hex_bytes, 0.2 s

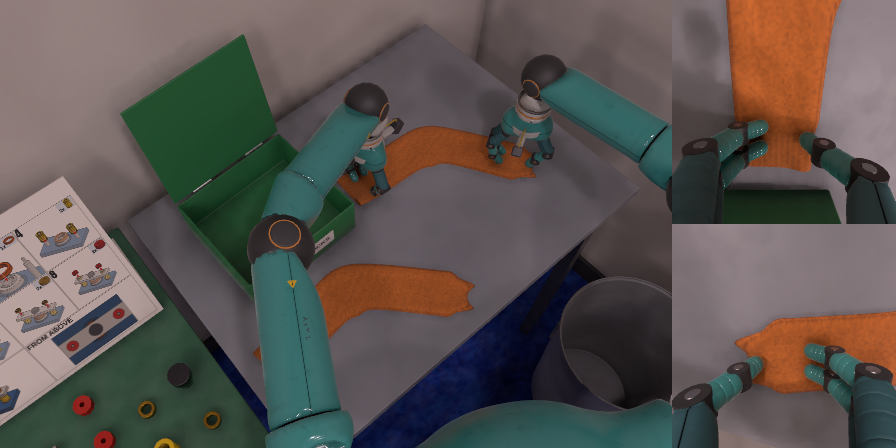R 290 1025 718, -1 100 3, -93 -2 36, 40, tips 0 -29 145, 12 28 146, -12 28 146. L -2 1024 674, -1 100 3, 59 3 -81, 30, tips 0 24 145, 12 -24 146, -12 -24 146. Base. Camera 1042, -5 87 49, 100 6 0

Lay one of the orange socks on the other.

8068137F2800800800BD88008388088007C78098007C980C800800800800800800D0B8007C17FC800839803800839803800800800
